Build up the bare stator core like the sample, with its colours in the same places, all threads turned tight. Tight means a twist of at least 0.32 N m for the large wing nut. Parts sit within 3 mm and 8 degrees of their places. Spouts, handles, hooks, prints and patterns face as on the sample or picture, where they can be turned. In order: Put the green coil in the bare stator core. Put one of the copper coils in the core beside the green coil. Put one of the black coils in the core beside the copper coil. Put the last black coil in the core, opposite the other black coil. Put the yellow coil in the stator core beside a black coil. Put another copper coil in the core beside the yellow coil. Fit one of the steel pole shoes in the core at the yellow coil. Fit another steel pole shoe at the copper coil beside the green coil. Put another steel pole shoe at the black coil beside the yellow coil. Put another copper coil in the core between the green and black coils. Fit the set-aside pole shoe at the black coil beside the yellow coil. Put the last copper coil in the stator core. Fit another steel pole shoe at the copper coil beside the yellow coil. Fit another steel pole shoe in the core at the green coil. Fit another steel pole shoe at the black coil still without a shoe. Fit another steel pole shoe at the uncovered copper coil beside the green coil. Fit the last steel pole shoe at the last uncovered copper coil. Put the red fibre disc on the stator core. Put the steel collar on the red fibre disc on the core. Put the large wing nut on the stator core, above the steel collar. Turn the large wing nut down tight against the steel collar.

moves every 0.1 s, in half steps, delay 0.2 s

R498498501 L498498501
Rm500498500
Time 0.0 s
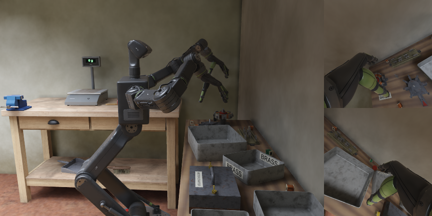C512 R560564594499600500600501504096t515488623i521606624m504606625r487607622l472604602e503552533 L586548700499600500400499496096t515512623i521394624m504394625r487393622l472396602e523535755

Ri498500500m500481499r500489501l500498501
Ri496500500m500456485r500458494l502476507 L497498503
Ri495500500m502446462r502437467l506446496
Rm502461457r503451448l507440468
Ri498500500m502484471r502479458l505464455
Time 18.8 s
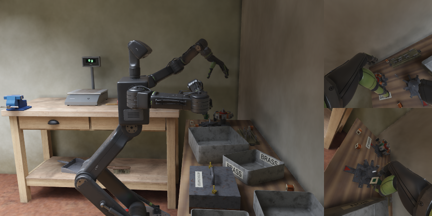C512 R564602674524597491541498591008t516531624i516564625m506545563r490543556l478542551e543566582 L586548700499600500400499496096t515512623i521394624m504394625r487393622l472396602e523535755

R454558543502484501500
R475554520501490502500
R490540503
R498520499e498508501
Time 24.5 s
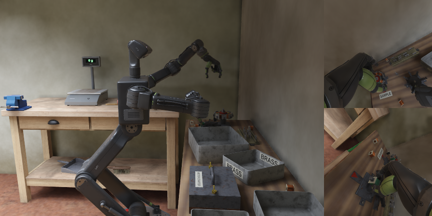C512 R559616687538593499510497599013t517528624i516567626m506545563r490543556l478542551e543573588 L580549710500600494400500501041t515493624i515418625m506457575r490460567l478461559e516540766

R493418450500514506500t499499500m500500506l500499503 L453556573488510502500t501485498i502518497m500500497r500500497l501500498
R489424430500518508500m500500506r500499506l501498505 L458560569488510502500t500498500i500504500m500500499r500500499l501500500
R488436418501520510500m500501504l500500503 L460564568490510501500t501484497i501513497m500500499r500499498l500500499
R486446412501522510500t499500500m500500502r500500502l500500503 L461568564490510501500t499505501i499491501m500500502r500500501l500500501
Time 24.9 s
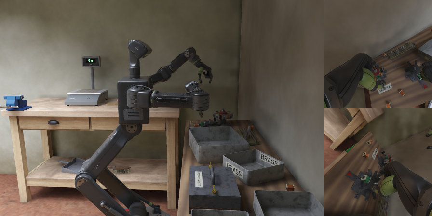C512 R558600682535593497516497599013t516527624i516567626m506544567r490541559l478540554e543563583 L570560728498599484400500510023t515481624i516429625m506457573r490460566l479461559e498552782

R485452408503522510500m500500502r500500502l500500502 L462572562490508501500r500500501
R486460404503524510500m500500502r500500502e460478422 L465578557490506503500
R487466402501524510500r500500502e454478422 L467582552492506502500
R485472400503524510500m500500502r500500502l501500501 L472586546494506500500
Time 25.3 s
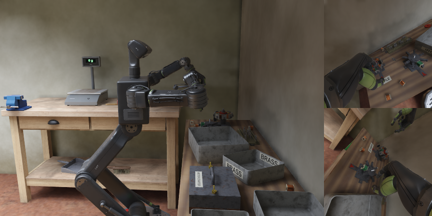C512 R555588663528596494531497595014t515527624i515567626m507544571r490541563l478540558e537557568 L562576742496597476401500517021t515478624i516428625m506457574r490460566l479461559e478560790

R484476398503524510500 L475590543494506500500
R486478398503524510500m500499501r500499501l500499501 L479594535494506502500
R484480398505524511500m500499501 L483596528494504502500
R484486398505524511500 L489596518496502501500
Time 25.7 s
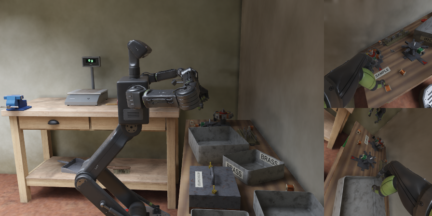C512 R552582642520598492548497588014t515527624i515567626m507544573r490541566l479540559e525554550 L555595753494595470402500521026t515482625i515425625m506457574r490460566l479461559e462561791

R483488396505524509500 L491592513498502501500
R483492396505524509500l501500500 L495570506
R483494396505524509500 L498544501
R482500397507524508500 L499520498
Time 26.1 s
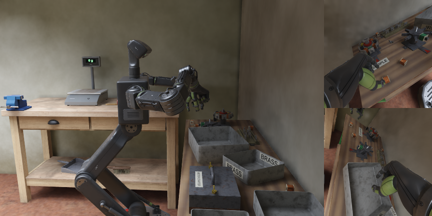C512 R548579620512599494563497577013t515527624i515567626m507543574r490540566l478539560e507556534 L553617758492594467403500524026t515482625i515425625m506457574r490460566l479461559e459561791

R482504397507524508500
R483512403507524508500
R484520413507522508500
R490526440506516507500
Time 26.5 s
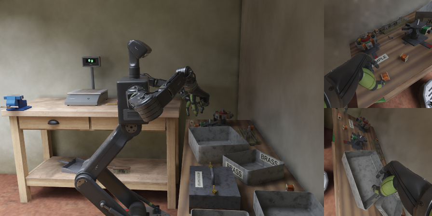C512 R545579597505600497577498564013t515527624i515567626m507543574r490540566l479539560e483559525 L552623758492594467403500524026t515482625i515425625m506457574r490460566l479461559e460562791

R495524468503510503500
R498514488
hold
hold
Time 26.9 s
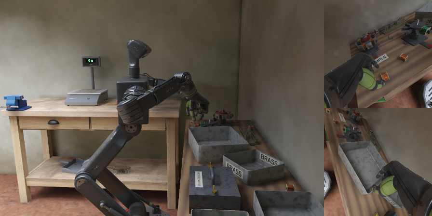C512 R542583584501600502584499554013t515527624i515567626m507543574r490540566l479539560e467560523 L552623758492594467403500524026t515482625i515425625m506457574r490460566l479461559e460562791

R500500500
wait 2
R500500500
L499496498
R501500502
hold
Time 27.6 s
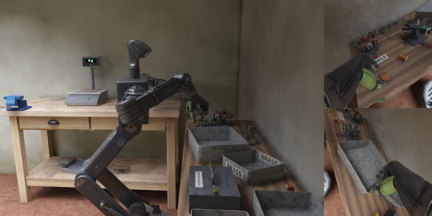C512 R542585583501600501584499554013t515527624i515567626m507543574r490540566l479539560e466560523 L552623758492594467403500524026t515482625i515425625m506457574r490460566l479461559e460562791

hold
hold
L499514498t501495500i500504500
L498528494499502502500
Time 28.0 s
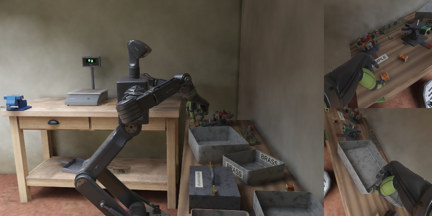C512 R542585584501600501584499554013t515527624i515567626m507543574r490540566l479539560e467560523 L552622758492594467403500524026t515482625i515425625m506457574r490460566l479461559e460562791

R501500498 L496540495t500496499i500501500
L499544496t500490498i500508499m500500498r500500499l500500499
L499536498t500496499i500503499m500500499r500499500l500501500
L500524500t501492498i501509498m500500498r500499498l500500499
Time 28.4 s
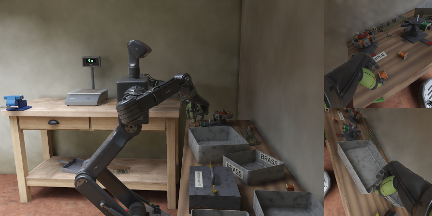C512 R542585583501600501584499554013t515527624i515567626m507543574r490540566l479539560e467560523 L552629757490594467403499525019t515477624i515428625m506457574r490460566l479461559e462563791

Lt500505501i500497501m500500501r500500501l500500501
L499502498i499496501
Lt499502501i499499501
Lt501490498i501510498m500499499r500500498l501500498
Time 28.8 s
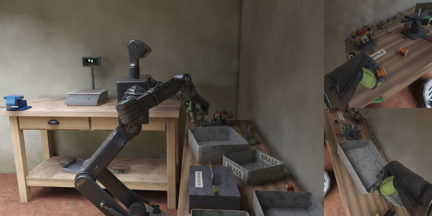C512 R542585583501600501584499554013t515527624i515567626m507543574r490540566l479539560e467560523 L552634757490594467403499525014t516473624i516432625m506457573r490460565l478461559e463564791

Lt500496500i500504500m500499501r500500499l501500500
Lt500497501i500503501r500500501
Lt500496499i500504499m500500501r500500501
Lt501488496i502513496m500500497r500500497l500500498
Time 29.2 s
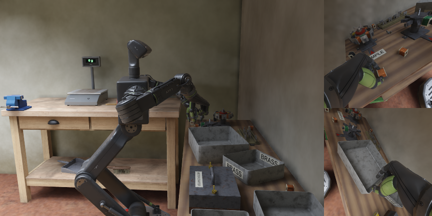C512 R542585583501600501584499554013t515527624i515567626m507543574r490540566l479539560e467560523 L552634757490594467403499525011t515471624i516434625m506456574r490460565l479461559e463564791

Lt502481493i503519493r500500497
Li502517494m500500497r500500497l501500497
Lt501481494i502519493m500500497r500500497l501499497
Lm500500497
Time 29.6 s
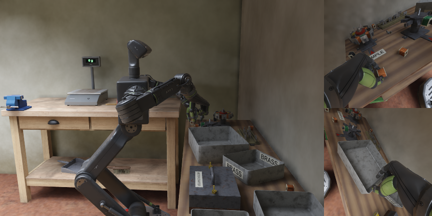C512 R542585583501600501584499554013t515527624i515567626m507543574r490540566l479539560e467560523 L552634757490594467403499525008t516469623i516436625m506456572r490460563l479461557e463564791

Lm500500497r500500497l500500498
L500496500m500500497r500500497l500500498
L500486500
L501472496500496500500m500500497r500499498l500499498
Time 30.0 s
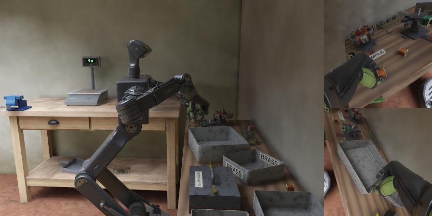C512 R542585583501600501584499554013t515527624i515567626m507543574r490540566l479539560e467560523 L552634757490594467403499525008t515469623i515436625m506456568r490460560l479460555e463564791

L500452479502488499500
L502438460504480499500m500500497r500499498
L504442438504474501500m500499498r499499499l500499499
L508452422504468501500
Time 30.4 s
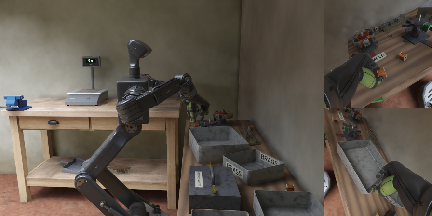C512 R542585583501600501584499554013t515527624i515567626m507543574r490540566l479539560e467560523 L552626754493594467402499519008t515469623i515436625m507456565r490459558l479459552e461563791

L510464416504466501500
L510472414504464501500r500498499
L510480416504464501500e574518495
Re502504499 L512486415504464501500e595518488
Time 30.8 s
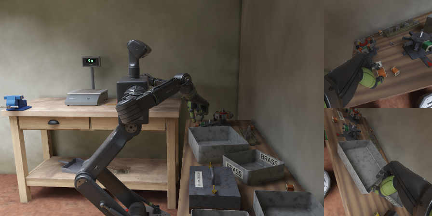C512 R542585583501600501584499554013t515527624i515567626m507543574r490540566l479539560e467560523 L554617737500596470400498496009t515469623i515436625m507455563r490458557l478458551e463563791

L512492415504464501500
L511498417505464503500
L510504422505466503500
L508512431505470503500
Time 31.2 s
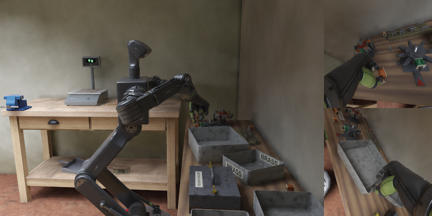C512 R542585583501600501584499554013t515527624i515567626m507543574r490540566l479539560e467561523 L556615719507597475405499469009t515469623i515436625m507455563r490457556l478458551e483567789

L505518453505476503500
L501520475502484501500
L498512492
hold
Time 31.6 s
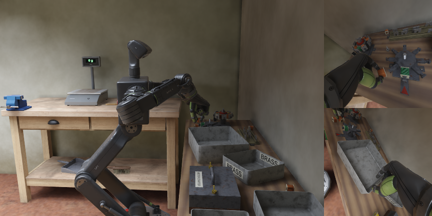C512 R543585583500600501584499554013t515527624i515567626m507543574r490540566l479539560e467561523 L558618706510598480413499451009t515469623i515436625m507455563r490457556l478458551e506573777

hold
L498498501
hold
L501498498498498501500
L501500498496498499500
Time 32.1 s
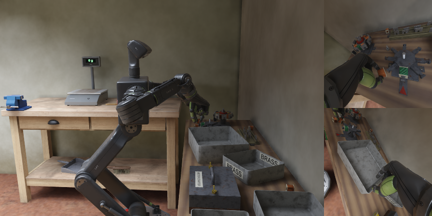C512 R542585583501600501584499554013t515527624i515567626m507543574r490540566l479539560e467561523 L558619705510598480414499449009t515469623i515436625m507455563r490457556l478458551e508574775

L503500495495498497500
L503498495
L503498495498500499500
L503500495
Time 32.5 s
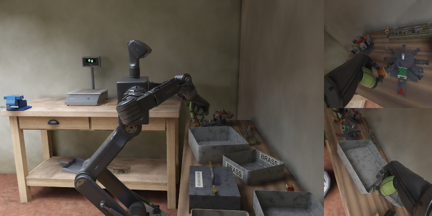C512 R542585583501600501584499554013t515527624i515567626m507543574r490540566l479539560e467561523 L558619704511597478414498448009t515469623i515436625m507455563r490457556l478458551e509575775

L501502496
L497504497499498498500
L494504495494490495500
L496502495487482491500
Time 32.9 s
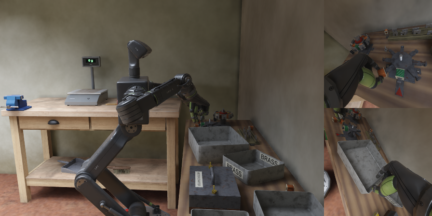C512 R542585583501600501584499554013t515527624i515567626m507543574r490540566l479539560e467561523 L559619703512597477414498448009t515469623i515436625m507455563r490457556l478458551e510575774

L498502492484480488500
L500500492486484488500
L503500495491490492500
L506498498
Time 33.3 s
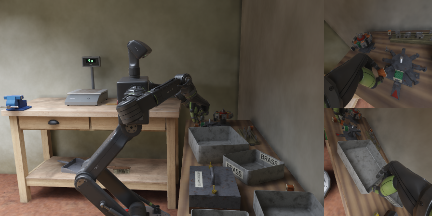C512 R542585583500600501584499554013t515527624i515567626m507543574r490540566l479539560e467561523 L559620701520594472421499439008t515469623i515436625m507455563r490457556l478458551e510578774

L504498499500504500500
L503498495500508500500e499494502
L505498490500502500500e512492492
L511498486500496500500e523502479
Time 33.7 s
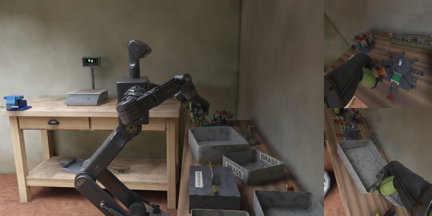C512 R542585583501600501584499554013t515527624i515567626m507543574r490540566l479539560e467561523 L560620700524592469423499437008t515469623i515436625m507455563r490457556l478458551e510580773

L514498483500496500500e523506479
L512498484e519506480
L507498489e513500488
L505500494
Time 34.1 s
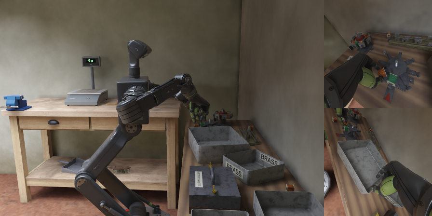C512 R542585583500600501584499554013t515527624i515567626m507543574r490540566l479539560e467561523 L563620697524592469423499436008t515469623i515436625m507455563r490457556l478458551e513580770

hold
L500498500
R499498502
hold
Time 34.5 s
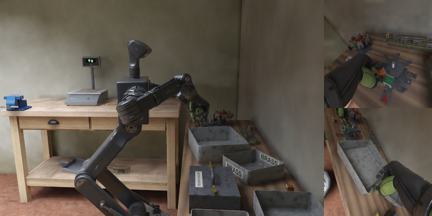C512 R542585583501600501584499554013t515527624i515567626m507543574r490540566l479539560e467561523 L564620695524592469423499436008t515469623i515436625m507455563r490457556l478458551e515580768

Lt502486496i503515496
Lt501495499i501505499
L500496500t500501500i500499500
L500488500t500501500
L501476502
L503458510500498500500
L505448524500496500500t500503500i500497500
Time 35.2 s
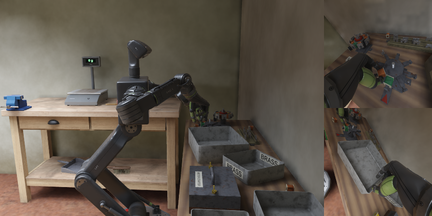C512 R542585583501600501584499554013t515527624i515567626m507543574r490540566l479539560e467561523 L564619695524592469423499436012t514471624i515434625m507455563r490457556l478458551e515579768

L515452550502492499500t500505500m500501504r500501502l500501502
L527462575502488501500m500502507r500500504l500501503
L533474590501488502500t501503500i500498500m500502507r500501503l501503504e452474542
L535482596500488500500m500500506r500502506l501501505e449476538
